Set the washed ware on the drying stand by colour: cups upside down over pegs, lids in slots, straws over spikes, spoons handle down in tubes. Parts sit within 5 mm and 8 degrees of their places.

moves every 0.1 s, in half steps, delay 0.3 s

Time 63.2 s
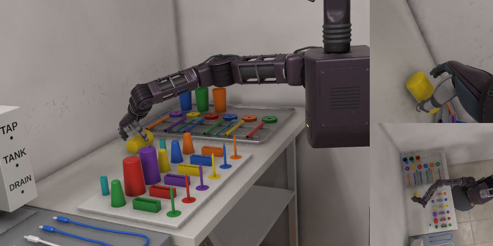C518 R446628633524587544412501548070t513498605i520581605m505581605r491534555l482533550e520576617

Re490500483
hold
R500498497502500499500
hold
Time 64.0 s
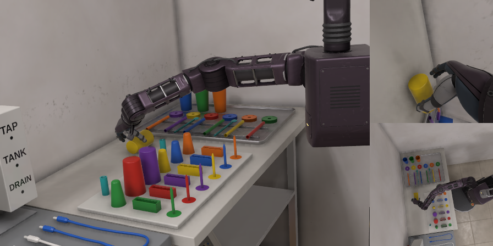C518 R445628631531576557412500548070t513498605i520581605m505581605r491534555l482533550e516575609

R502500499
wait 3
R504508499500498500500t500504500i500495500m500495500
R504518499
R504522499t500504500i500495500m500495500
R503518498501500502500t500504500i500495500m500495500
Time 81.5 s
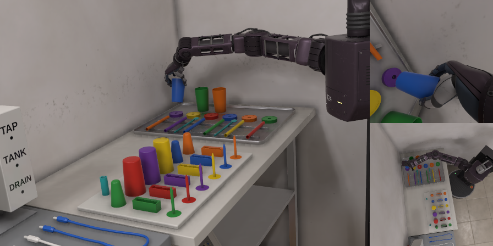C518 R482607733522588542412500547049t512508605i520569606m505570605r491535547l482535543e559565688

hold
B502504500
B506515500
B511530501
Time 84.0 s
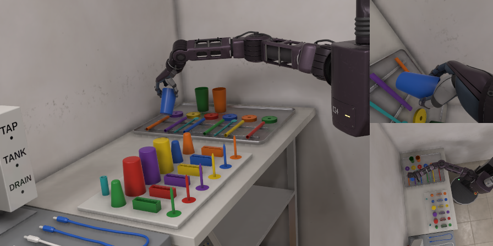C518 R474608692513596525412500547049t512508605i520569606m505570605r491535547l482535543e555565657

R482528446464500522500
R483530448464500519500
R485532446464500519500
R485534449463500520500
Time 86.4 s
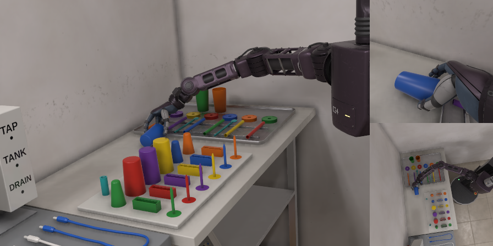C518 R462631658474584452412500547065t512500605i520578606m505578606r491535548l482535543e558578658

R495488484534500482500r500500502
R493492480536500481500l500500502
R493494480536500481500r500500502
R490496480536500481500r500500502
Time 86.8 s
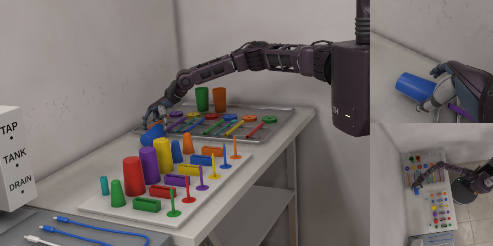C518 R461628657483594469412500547070t513498605i520581606m505581605r492534552l482533548e556572657

R492498479536500481500
R492500479536500481500
R492500479536500481500r500500501
R492500479536500481500
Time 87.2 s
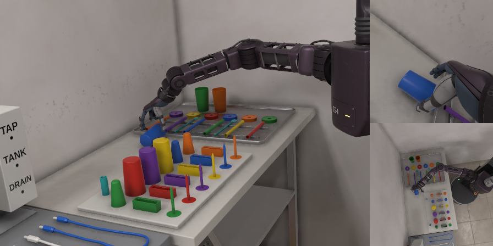C518 R460627654497600495412500548070t513498605i520581606m505581605r492534555l482533550e548569651

R492502479534500482500
R492502479534500482500
R492502479536500481500e457494442
R492502479536500481500
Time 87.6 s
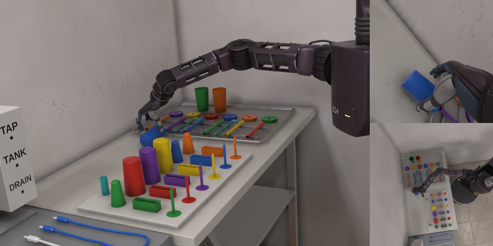C518 R458627651509598517412500548070t513498605i520581606m505581605r492534555l482533550e542568645

R492502479534500482500
R493502480531500482500
R494502482530500483500
R496500485523500488500
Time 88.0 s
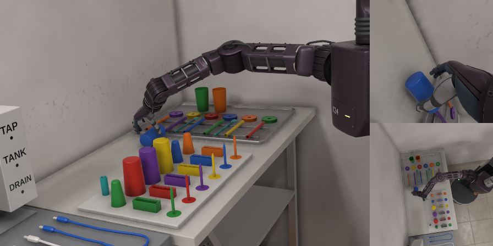C518 R457628648521590539412500547070t513498605i520581606m505581605r492534555l482533550e533567635

R497500490517500492500
R501498494509500496500
hold
hold
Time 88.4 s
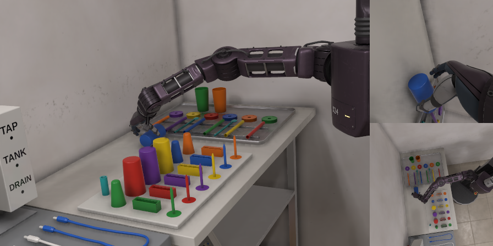C518 R455628645529578555412500548070t513498605i520581606m505581605r492534555l482533550e527570623

hold
R502498499
R502500499t500504500i500496500m500495500
R503510500500498500500
R503520500t500504500i500496500m500495500
R503522500500498500500t500503500i500496500m500495500
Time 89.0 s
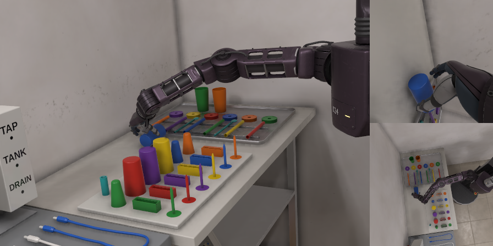C518 R455628645531577557412500548070t513498605i520581606m505581605r492534555l482533550e526571621

R502518499t500503500i500496500m500495500
R502510499t500503500i500496500m500495500
R502504499t500503500i500496500m500495500
Rt500503500i500496500m500495500
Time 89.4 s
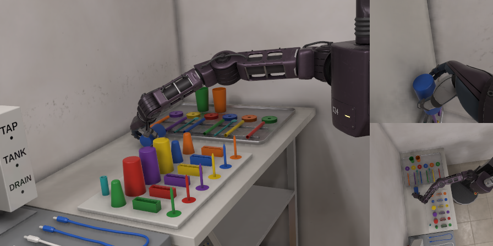C518 R455633645530576557411500546058t513503605i520574606m505573605r492534555l482533550e526574621

Rt500503500i500496500m500495500
Rt499503500i500496500m500495500
Rt499504500i500496500m500495500
Rt500499500i500495500m501500500
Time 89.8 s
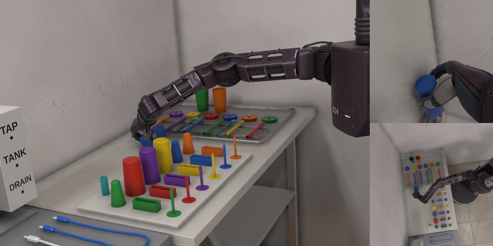C518 R455633645530576557411500546050t513506605i520570606m505568605r492534555l482533550e526574620

Ri500495500
Ri500494500
Rt500501500i500499500m500498500
Rt500508500i500498499m499496499r500500499
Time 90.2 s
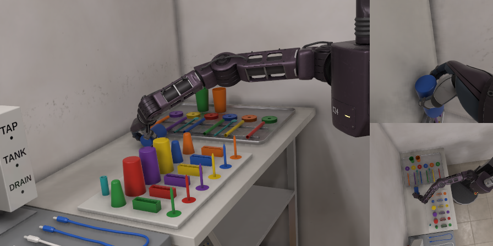C518 R455633645530576557411500546047t513506605i520564606m506566606r492534555l482533550e526574620

Rt501514499i499496499m499494498r500500497l501500498
Rt501515499i499494499m500494498
R505488496497498502500i499493499
R508472491492498503500t500514499i500492499m500492499r500500498l501500498
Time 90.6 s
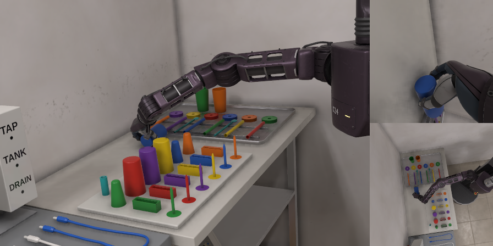C518 R455633646530577557411500546044t513507605i520563605m505564605r492534554l482533549e526574620

R512458483485496504500r500500498
R517456475476494505500r500500498l500500498
R521456467469492508500
R524458465464492509500r500500498l500500498
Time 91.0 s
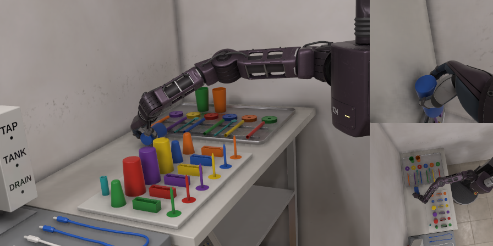C518 R456629644528580554411501545043t513507605i520563605m506564606r492534552l483533547e528570625

R524458462462492509500e537468553
R524458462462490509500e540470550
R523458461463490507500r500501498l500501499e539480546
R523460461463490507500
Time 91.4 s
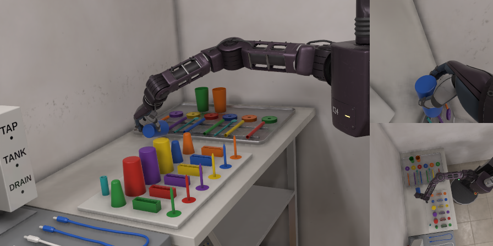C518 R460622637520591535408506539043t513507605i520563605m506564606r492534549l482533545e535563636

R523462461462492509500
R524462462462492509500
R526462461463492507500
R525462459463490507500
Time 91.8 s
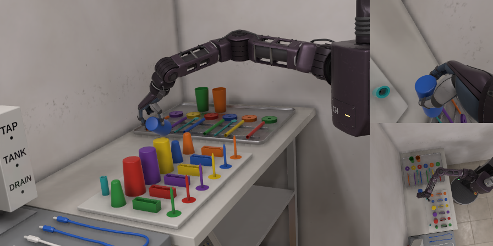C518 R463615630514598515406509532043t513507605i520563605m506564606r492534548l482534544e540560643

R525466459463490507500
R525466459462490509500
R526466461462492509500
R524464462462492509500
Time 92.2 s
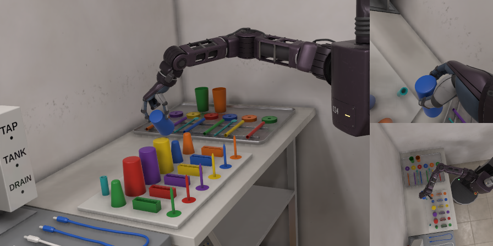C518 R468608621509599490403511523043t513507605i520563605m506564606r492534548l482534543e547561650

R523466461463490507500
R523468461463490507500
R523470461462490509500
R523474461462490509500
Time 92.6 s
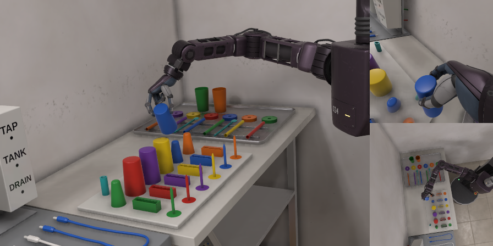C518 R472601613504594465402510515043t513507605i520563605m506564606r492534548l482534543e553562655

R521480462462490509500
R521488462463492507500
R519502469464492509500
R517516472466492508500
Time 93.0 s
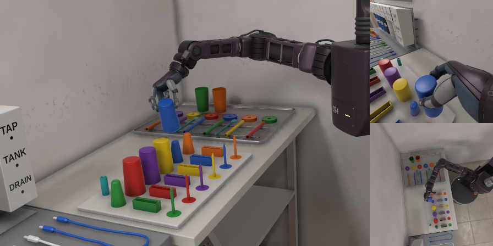C518 R477595604503582442400507505043t513507605i520563605m506564606r492534548l482534543e558565659

R511526482472492506500
R508532487479494505500
R502526493488498504500
hold
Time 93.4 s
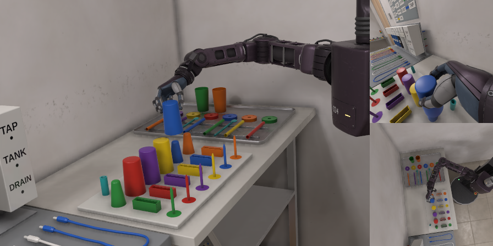C518 R480596598502566425400502499043t513507605i520563605m506564606r492534548l482534543e562568661

R502502499
hold
hold
R502514496502500499500
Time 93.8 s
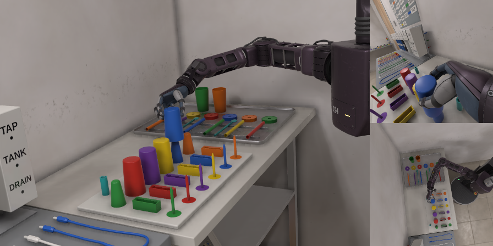C518 R480600597502560420400500497043t513507605i520563605m506564606r492534548l482534543e563571662

R502530496504500499500
R502546496
R502554499
R502556499
R502552499
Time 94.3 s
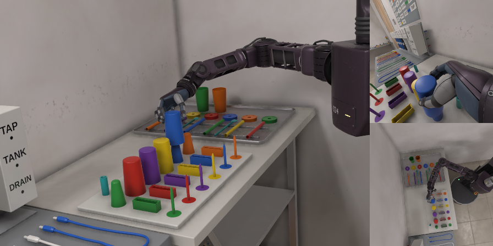C518 R481605597503561421400500497043t513507605i520563605m506564606r492534548l482534543e563572661

R500544497t502515499i498493499m500493498r499501499l500501499
R500532497e493504498
R502516499
hold
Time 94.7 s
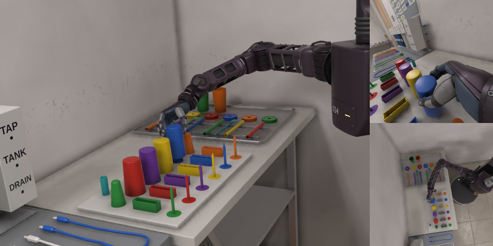C518 R480616597503561421400500497043t513507605i520563605m506564606r492535547l482534543e561575661

hold
hold
R502498496500502500500t500511499i500494499m500495498r500501500
Rt500504500i500498500m500498500
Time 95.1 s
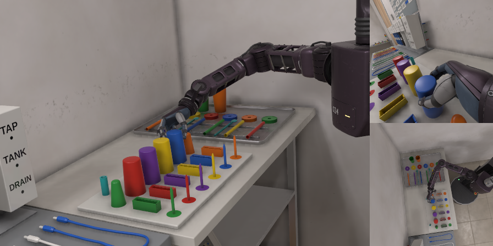C518 R481618597503561421400500497043t514507605i519563606m506563605r491535547l482535543e561575660

Rt500499500i500501500m500501500r500499500
R502496499t500497500i500503500m500503500r500499500
R505480504503500500500t500495500i500505500m500505500
R511460514506498501500t500485499i500519500m500519500r500500503l500500502
R520452540516498501500t500488500i500517500m500517500r500499503l500499503
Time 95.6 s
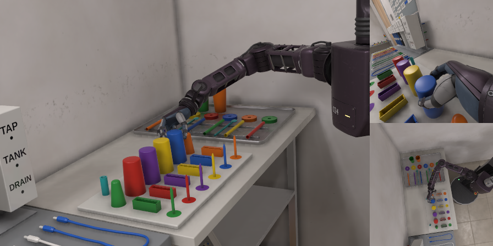C518 R481618597502561421400500498045t513506605i519563606m506564606r491536547l482535543e561574660

R528454564526498501500t499496499m500511499r500499506l501498505
R532462583534500502500t499503500l500499503
R534468592538500501500r500500502
R533474595540500500500t500501500r500500502l500500501
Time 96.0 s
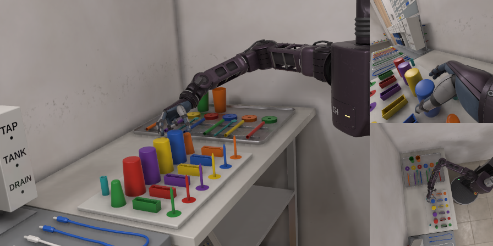C518 R483611602502567425400500497077t513492604i519581606m506582606r491534550l482534545e567572663

R533480595540500500500l501499502
R533484595540500500500r500500502
R535486594540500500500l501500501
R535490594543498501500l500501501
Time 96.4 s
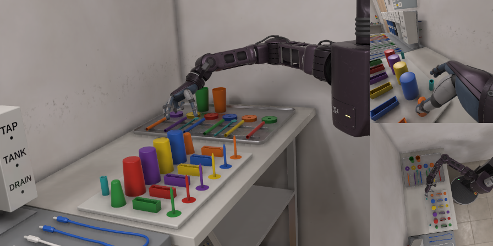C518 R488606619501581442400500497074t513496604i519583606m506583605r491534553l481533548e575571666

R533494595543498501500
R533496595540500500500
R533498595540500500500e534510502
R534498597541500502500e532510503
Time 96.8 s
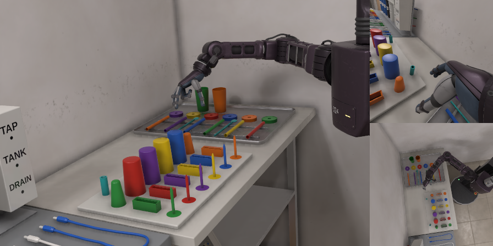C518 R496604642501595470400500497074t513496604i519583606m506583605r492534555l482533550e585572669

R534500597541500502500e531514502
R533500595540500500500e534508502
R533500595540500500500
R533502595542500499500
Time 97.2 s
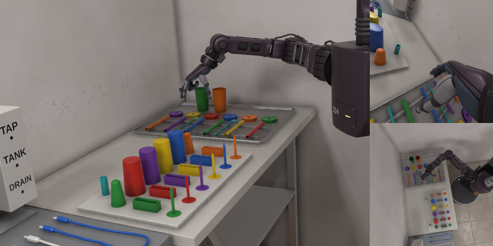C518 R502604660500600494400499497074t513496604i519583606m506583605r492534555l482533550e590573670

R533502595541500502500
R532506593541500502500
R533508595541500502500
R532512593541500502500e530510497
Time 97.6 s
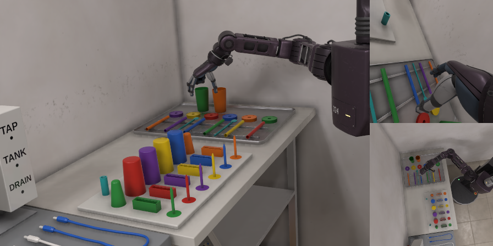C518 R509604683499597524400500496074t513496604i519583606m506583605r492534555l482533550e598574670

R533516595541502502500
R531520596540502500500
R532520593540500500500
R530522587540500500500
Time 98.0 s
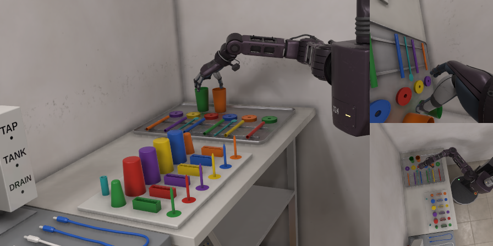C518 R515605700498588547400500496074t513496604i519583606m506583605r492534555l482533550e603575670

R528522579536500501500
R520518560528500501500e506512498
R514512542518500501500e503516498
R505504521510500500500e497510500
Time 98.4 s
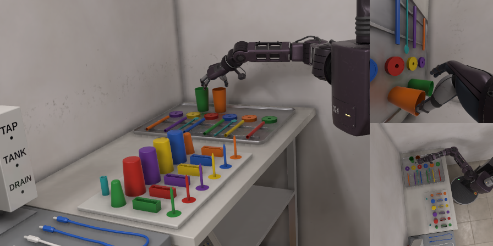C518 R521610722498570571400500497074t513496604i519583606m506583605r492534555l482533550e608576669

Re496500501
hold
R499500496
hold
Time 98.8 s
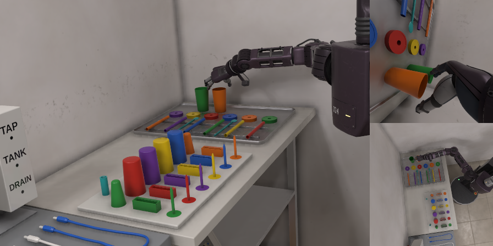C518 R524612730497562579400500497074t513496604i519583606m506583605r492534555l482533550e608578669

R499506496t500505500i500496500m500495500
R498516494
R498526494501500502500t500505500m500495500
R498530497t500504500i501497500m500495500
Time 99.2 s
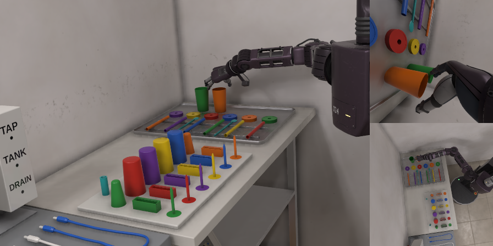C518 R524612730498562579400500497074t513496605i519582606m506583605r492534555l482533550e608578669

R499528498t500505500i501497500m500495500
R498522497i500497500m500495500
R499514496t500504500i500497500m500495500
R500508497t500504500i500497500m500495500
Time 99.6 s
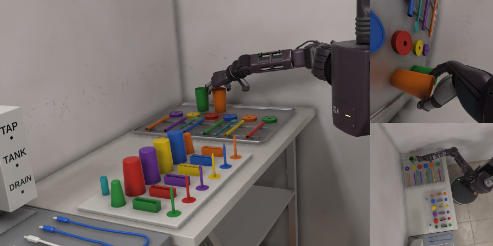C518 R524617730497561579400499497061t513503605i520577606m506576605r492534555l482533550e608579669

Rt500504500i500497500m500495500
Rt500499500i500497500m500501500
Ri500497500m500501500
Ri500497500
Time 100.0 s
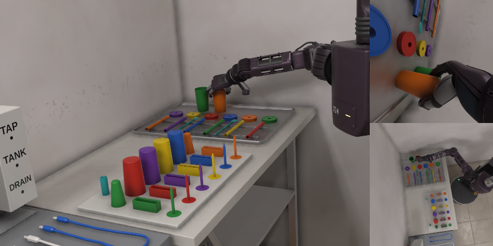C518 R524620730497561579400499497054t512506605i520574606m506571605r492534555l482533550e608580669

Ri500496500
hold
Rt501505500i500500499m500498500
Rt501511500i499498500m500495500r500500498l500500498
Rt501516499i499495500m500493499l501500498
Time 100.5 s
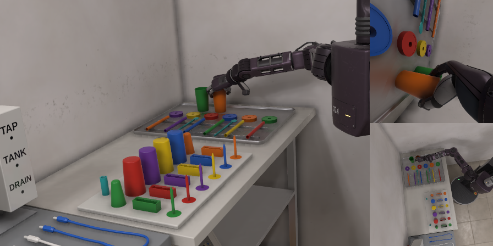C518 R524620730497561579400499497054t512505604i520570606m506572605r492534555l482533550e608580669

R498500497t501513499r500500497
R496500498t500513499i500491499m500492499l501500498
Rr500500498
Rr500500498l500500498
